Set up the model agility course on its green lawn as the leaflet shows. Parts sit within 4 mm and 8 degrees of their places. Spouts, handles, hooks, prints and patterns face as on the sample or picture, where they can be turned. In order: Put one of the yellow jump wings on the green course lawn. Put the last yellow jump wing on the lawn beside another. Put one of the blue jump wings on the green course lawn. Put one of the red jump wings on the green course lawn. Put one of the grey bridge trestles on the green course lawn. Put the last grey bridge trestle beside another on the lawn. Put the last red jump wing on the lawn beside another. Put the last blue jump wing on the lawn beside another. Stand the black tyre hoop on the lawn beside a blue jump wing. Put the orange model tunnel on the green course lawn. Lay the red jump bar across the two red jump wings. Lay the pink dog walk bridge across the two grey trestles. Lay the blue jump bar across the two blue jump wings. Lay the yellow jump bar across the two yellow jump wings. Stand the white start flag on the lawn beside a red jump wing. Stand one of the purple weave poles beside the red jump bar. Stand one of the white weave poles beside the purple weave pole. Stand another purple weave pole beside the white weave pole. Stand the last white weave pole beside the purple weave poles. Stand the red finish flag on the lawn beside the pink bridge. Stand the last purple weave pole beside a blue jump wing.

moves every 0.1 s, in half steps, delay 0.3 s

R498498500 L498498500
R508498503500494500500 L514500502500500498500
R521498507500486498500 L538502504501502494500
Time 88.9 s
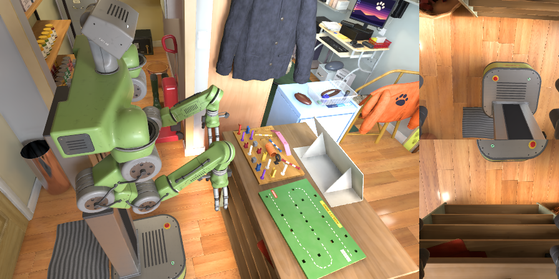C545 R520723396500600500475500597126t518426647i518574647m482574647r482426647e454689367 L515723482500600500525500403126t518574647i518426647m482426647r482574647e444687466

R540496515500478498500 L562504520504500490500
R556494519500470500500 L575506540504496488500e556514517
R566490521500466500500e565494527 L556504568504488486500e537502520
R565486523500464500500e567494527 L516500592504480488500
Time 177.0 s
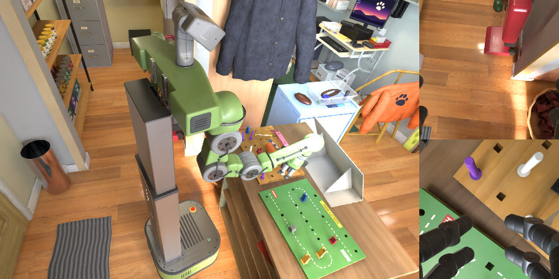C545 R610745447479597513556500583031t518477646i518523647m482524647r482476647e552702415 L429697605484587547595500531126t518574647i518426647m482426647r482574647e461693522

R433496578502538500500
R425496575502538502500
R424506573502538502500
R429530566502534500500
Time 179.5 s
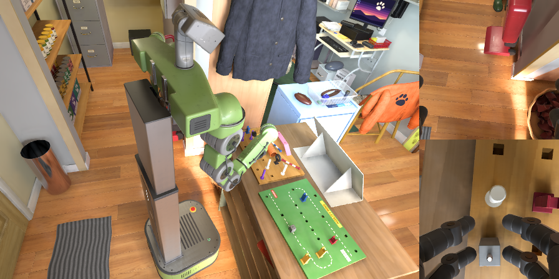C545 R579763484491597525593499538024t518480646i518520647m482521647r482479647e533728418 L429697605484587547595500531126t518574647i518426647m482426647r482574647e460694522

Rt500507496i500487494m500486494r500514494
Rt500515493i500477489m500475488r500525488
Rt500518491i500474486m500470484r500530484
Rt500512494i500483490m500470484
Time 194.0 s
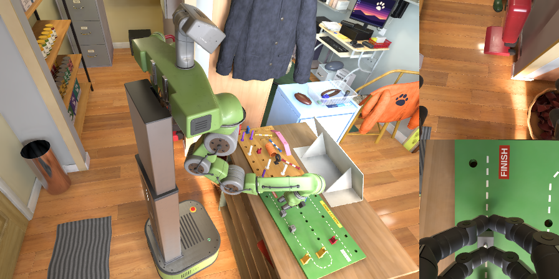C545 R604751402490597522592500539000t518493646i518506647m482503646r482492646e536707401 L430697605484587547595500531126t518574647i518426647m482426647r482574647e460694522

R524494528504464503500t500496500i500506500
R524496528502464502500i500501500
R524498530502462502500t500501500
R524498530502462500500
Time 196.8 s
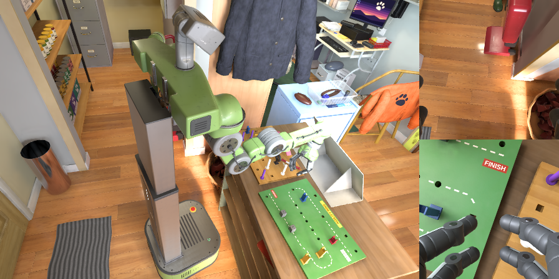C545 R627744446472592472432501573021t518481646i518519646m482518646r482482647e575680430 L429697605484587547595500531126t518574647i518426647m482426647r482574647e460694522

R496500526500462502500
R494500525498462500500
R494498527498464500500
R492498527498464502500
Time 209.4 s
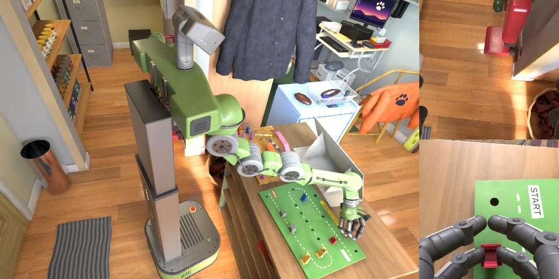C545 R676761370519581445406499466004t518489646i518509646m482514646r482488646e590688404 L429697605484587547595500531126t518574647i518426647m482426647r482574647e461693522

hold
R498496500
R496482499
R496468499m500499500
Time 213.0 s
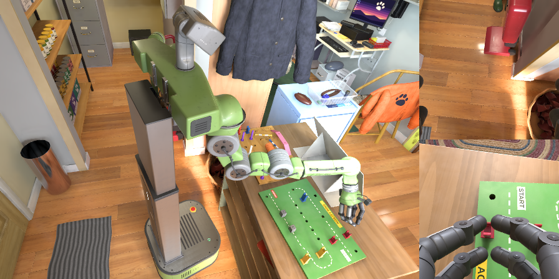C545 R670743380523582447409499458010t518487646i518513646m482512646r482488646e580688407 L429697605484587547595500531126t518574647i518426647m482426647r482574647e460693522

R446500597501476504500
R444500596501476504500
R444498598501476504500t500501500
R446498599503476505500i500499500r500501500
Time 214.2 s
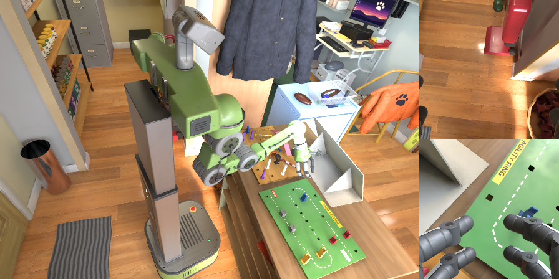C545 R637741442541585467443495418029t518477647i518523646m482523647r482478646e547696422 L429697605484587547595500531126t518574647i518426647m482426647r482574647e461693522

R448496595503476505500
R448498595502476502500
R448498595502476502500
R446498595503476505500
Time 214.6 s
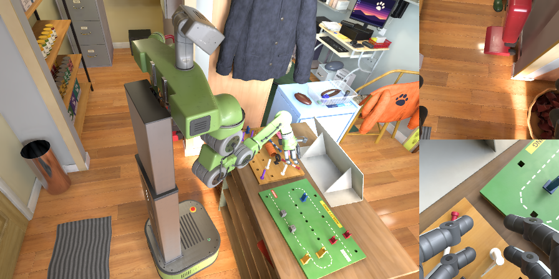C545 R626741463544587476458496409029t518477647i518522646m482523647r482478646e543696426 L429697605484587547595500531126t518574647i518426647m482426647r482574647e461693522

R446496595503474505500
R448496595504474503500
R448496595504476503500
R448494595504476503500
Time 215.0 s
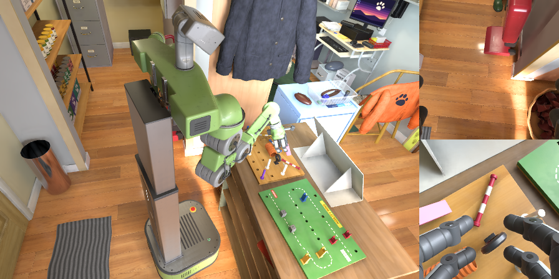C545 R615740484545588484475496403029t518477647i518522646m482523647r482478646e540695432 L429697605484587547595500531126t518574647i518426647m482426647r482574647e461693522

R448496595503476505500
R448496595503474505500
R447496593504474503500
R447496593504474503500
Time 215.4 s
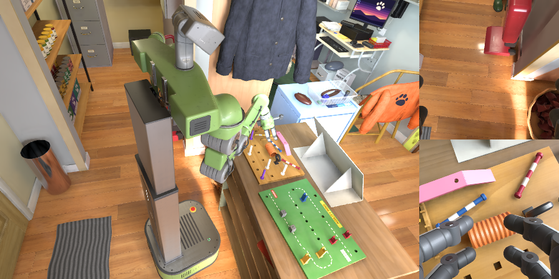C545 R604740505546589493493496400029t518477647i518522646m482523647r482478646e539693440 L429697605484587547595500531126t518574647i518426647m482426647r482574647e461693522

R448496595504476503500
R451502593504476503500
R454524584504478503500
R460548571504480503500
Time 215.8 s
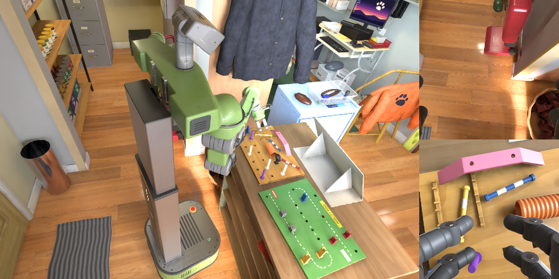C545 R593739526544590502511497401029t518477647i518522646m482523647r482478646e538691451 L429697605484587547595500531126t518574647i518426647m482426647r482574647e461693522

R475558543504488503500
R489554517504494503500
R500534500
R501512496
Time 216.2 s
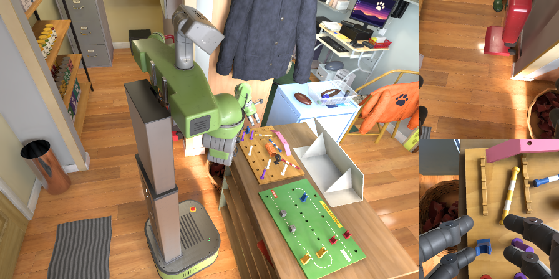C545 R583746543542590509525498403029t518477647i518522646m482523647r482478646e536688462 L429697605484587547595500531126t518574647i518426647m482426647r482574647e461693521

hold
hold
R499504496500492500500
R499510494500486498500
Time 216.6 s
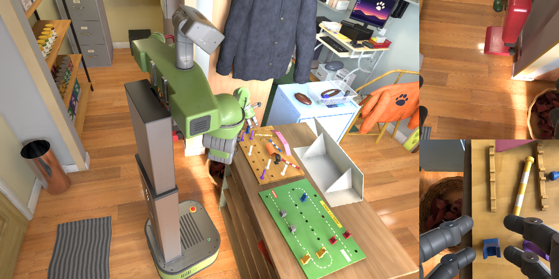C545 R583752544541591511526500404029t518477647i518522646m482523647r482478646e536691463 L429697605484587547595500531126t518574647i518426647m482426647r482574647e461693521

R499522492500488498500
R499528494502492500500
R499522496
hold
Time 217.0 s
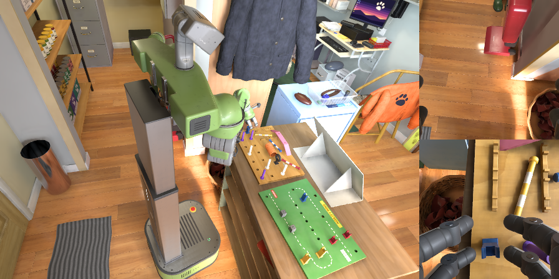C545 R583754544540590513532500405029t518477647i518522646m482523647r482478646e536692461 L429697605484587547595500531126t518574647i518426647m482426647r482574647e461693522

hold
Rt500503500i500497500m500497500r500502500
Rt500505500i500495500m500494500r500504500
Rt500505500
Rt500505500i500495500m500494499r500504500
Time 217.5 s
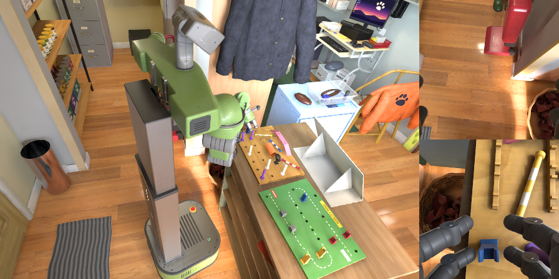C545 R583758544540591515535500406029t518477647i518522646m482523647r482478646e536695460 L429697605484587547595500531126t518574647i518426647m482426647r482574647e461693522

Rt500504500i500495500r500504500
Rm500497500r500504500
Rt500505498i500493497m500491497r500508497
Rt500511495i500484492m500480492r500518492
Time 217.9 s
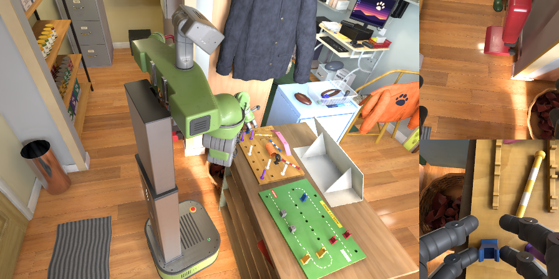C545 R583758544540591515535500406018t518483647i518517647m482517647r482481646e536695460 L429697605484587547595500531126t518574647i518426647m482426647r482574647e461693521

Rt500514493i500479489m500475488r500524489
Rt500509496i500487494m500478490r500521491
Rt500503499i500496499m500483493r500516494
Rt500495502i500506503m500493498r500506498
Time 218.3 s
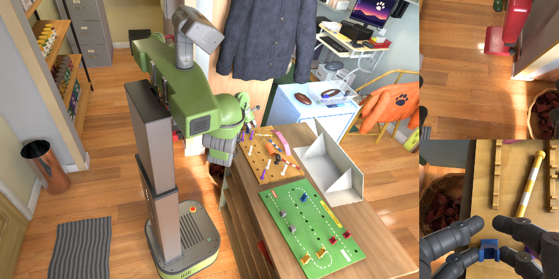C545 R582758544540591515535500406002t518490644i518508643m482516647r482483646e536695460 L429697605484587547595500531126t518574647i518426647m482426647r482574647e461693521

Rt500493503i500510505m500499500r500503501
R498494498
R498480498m500498500r500505500
R501460496m500497499
R503432492m500496499r500506499
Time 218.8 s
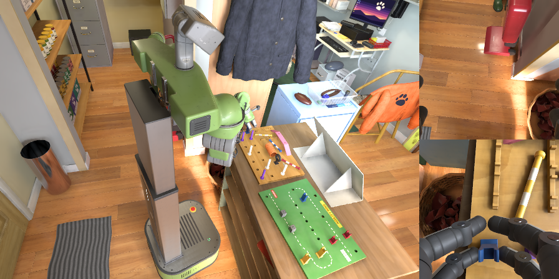C545 R583758544540591515535500406004t518489645i518509644m482516647r482482647e536695460 L429697605484587547595500531126t518574647i518426647m482426647r482574647e461693521

R506410487m500495499
R514402474m500494498r500506498
R523406457m500493498r500506498e507484479 Le500498502
R536422439r500507497
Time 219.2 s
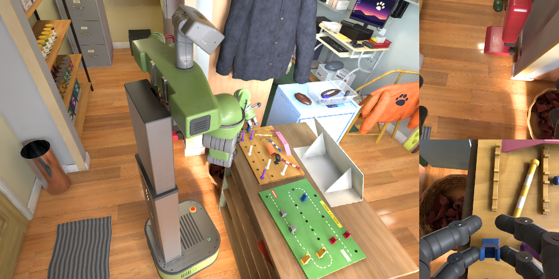C545 R583750543540591515535500406012t518486646i518514647m482517647r482483648e536692459 L429697605484587547595500531126t518574647i518426647m482426647r482574647e461693521

R549440423m500492498
R555466412r500507497
R557484408m500491497
R558500406m500491497r500508497
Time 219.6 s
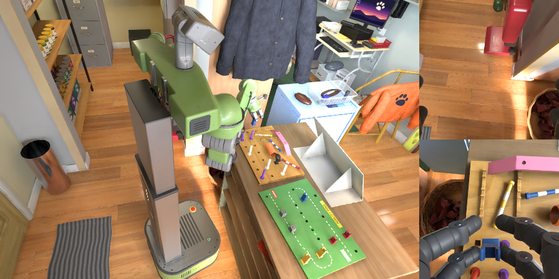C545 R588731536540590516535501406012t518486646i518514647m482517648r482484648e537689454 L429697605484587547595500531126t518574647i518426647m482426647r482574647e461693521

R558506404m500490496
R558512404
R560512406498502500500m500489496r500509497
R560512406
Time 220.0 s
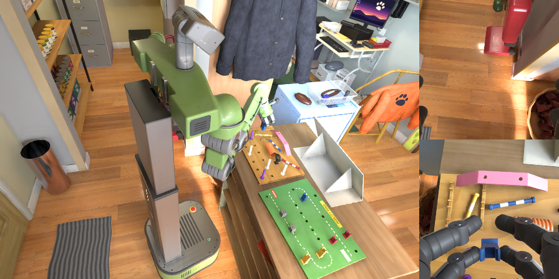C545 R600727517539591516535501406012t518486646i518514647m482517648r482484647e539691442 L429697605484587547595500531126t518574647i518426647m482426647r482574647e461693521

R558510406m500489496r500510496
R558512406
R558510406m500488496r500511496
R558512406
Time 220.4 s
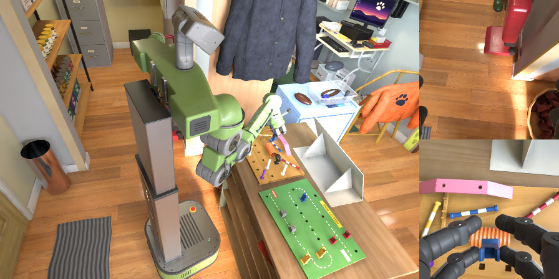C545 R612729498539591515534501406012t518486646i518514647m482516647r482484647e541695431 L429697605484587547595500531126t518574647i518426647m482426647r482574647e461693522

R558510406r500512496
R558510406m500487495
R558510406
R558512406r500513495
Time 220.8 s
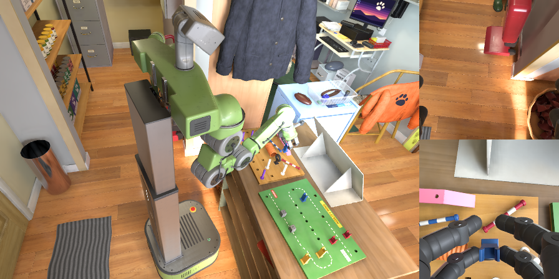C545 R624732479539591515534501406012t518486646i518514647m482516647r482484647e542697423 L429697605484587547595500531126t518574647i518426647m482426647r482574647e461693522

R558512406m500486495
R558510406r500514495
R558512406e528492478
R557512408m500485494
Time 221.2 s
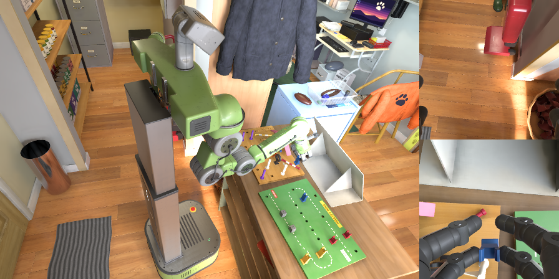C545 R637734460539591515534500406012t518486646i518514647m482516647r482484647e546698418 L429697605484587547595500531126t518574647i518426647m482426647r482574647e461693522

R555518410r500515495
R547540418
R539558433498502498500m500484494
R523564459r500516494
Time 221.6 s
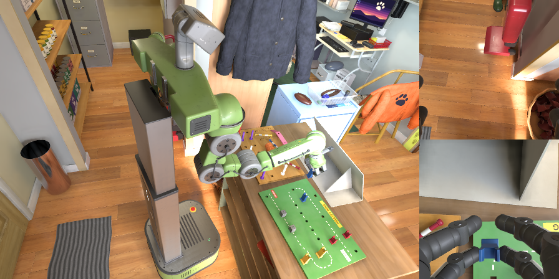C545 R649737441539591515534500406012t518486646i518514647m482516647r482484647e552697413 L429697605484587547595500531126t518574647i518426647m482426647r482574647e461693521

R509554483
R501532496
R498510500m500483494r500517494
hold
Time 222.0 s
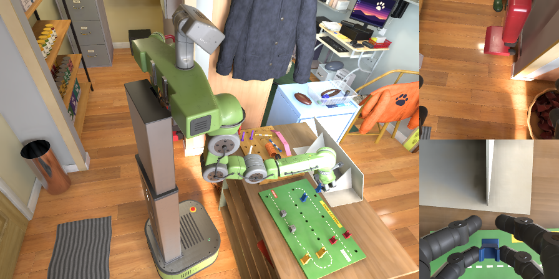C545 R658748427540591514534500406012t518486646i518514647m482516647r482484647e557700409 L429697605484587547595500531126t518574647i518426647m482426647r482574647e461693521

Rm500483493r500517493
Rr500518493
Rm500482493
hold
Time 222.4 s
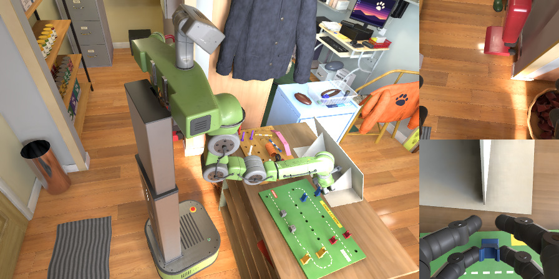C545 R658752427540591514533500406012t518486646i518514647m482516647r482484647e557701409 L429697605484587547595500531126t518574647i518426647m482426647r482574647e461693521

Rm500482492r500518492
R498498500m500481492r500519492
hold
Rr500519492
hold
R498504498502500502500m500480492r500520492
R498512498506500503500m500480491r500520491
R498518498
R498520498
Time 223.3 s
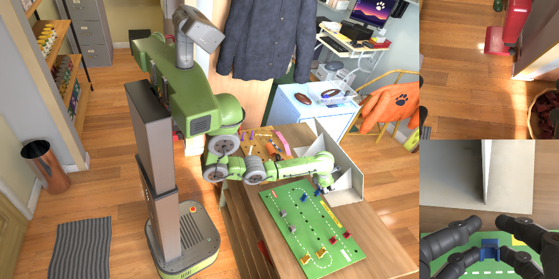C545 R658752427540591514533499406012t518486646i518514647m482516647r482484647e557701409 L429697605484587547595500531126t518574647i518426647m482426647r482574647e461693521

R500516498m500479491r500521491
R498512498
Rm500479491
hold
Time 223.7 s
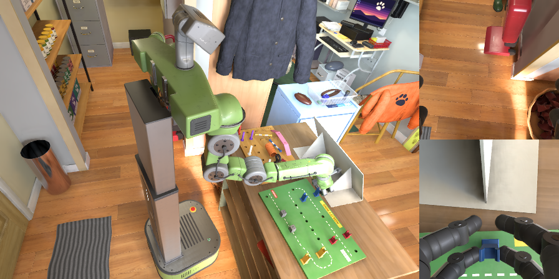C545 R658755427539591516533502406012t518486646i518514647m482516647r482484647e557702409 L429697605484587547595500531126t518574647i518426647m482426647r482574647e461693521

Rr500522490
Rt500494501i500506500m500485492r500515492
Rt500493500i500507500m500487492r500513492
Rm500488492r500512492
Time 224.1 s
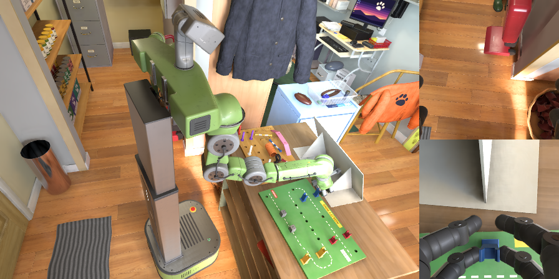C545 R658756427539591516534502406012t518486646i518514647m482516647r482484647e557702409 L429697605484587547595500531126t518574647i518426647m482426647r482574647e461693521

Rm500489494r500511494
Rr500510495
Rm500490496r500509496
R498494498m500491497r500508497
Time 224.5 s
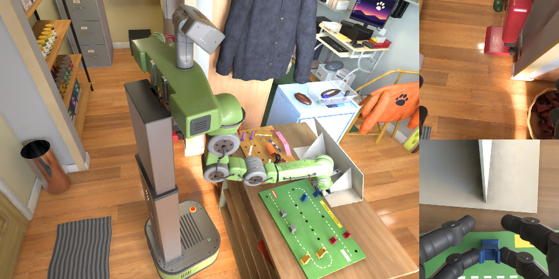C545 R658756427539591516533502406025t518479646i518520647m482516644r482484644e557702409 L429697605484587547595500531126t518574647i518426647m482426647r482574647e461693521

R498484500m500492498r500508498
R500474500m500493498r500507498
R500470500m500494499r500506499
R498478498m500495499r500505499
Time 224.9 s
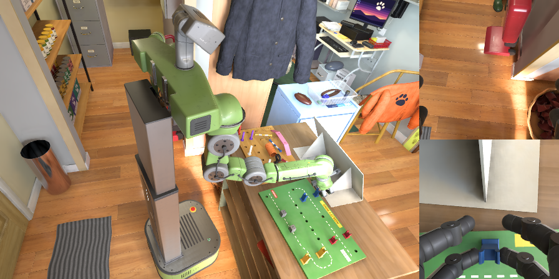C545 R658756427539591516533502406026t518479646i518521647m482516644r482484644e557702409 L429697605484587547595500531126t518574647i518426647m482426647r482574647e461693521

Rm500499501r500500501
Rm500506502r500493502
Rt500502501i500497500m500502503r500498503
Rt500504500i500495500m500499502r500501502
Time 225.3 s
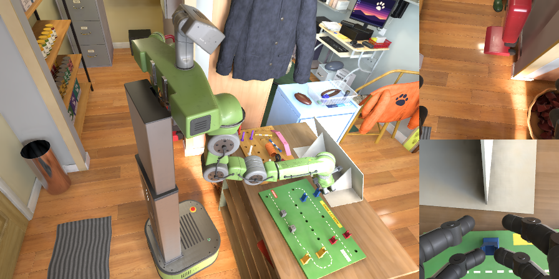C545 R658751427539591516533502406026t518479646i518521647m482512644r482488644e557701409 L429697605484587547595500531126t518574647i518426647m482426647r482574647e461693521

Rt500505500i500495500
Rt500506500i500494500m500495500r500505500
Rt500505500i500494500m500495500r500505500
Rt500505500i500494500m500495500r500505500
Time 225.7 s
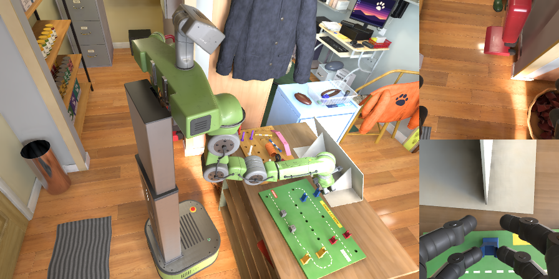C545 R658751427539591516533502406020t518482647i518518647m482514647r482485647e557701409 L429697605484587547595500531126t518574647i518426647m482426647r482574647e461693521

Rt500505500i500494500m500499500r500501500
Rt500505500i500494500r500500499
Rt500505500i500494500
Rt500505500
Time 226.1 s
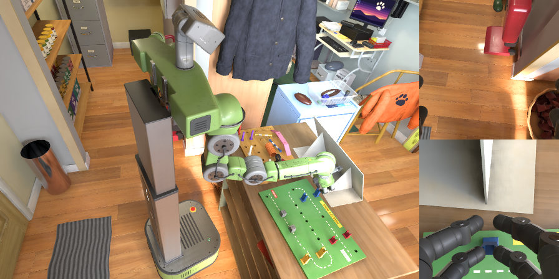C545 R658751427539591516533502406007t518488647i518511647m482511648r482488648e557701409 L429697605484587547595500531126t518574647i518426647m482426647r482574647e461693521

Rt500506497i500491495m500488495r500512496
R500508500t500514491i500478486m500475487r500525488
R500520500t500508495i500486492m500482492r500518493
R498528500t500501499i500497498m500493497r500507497
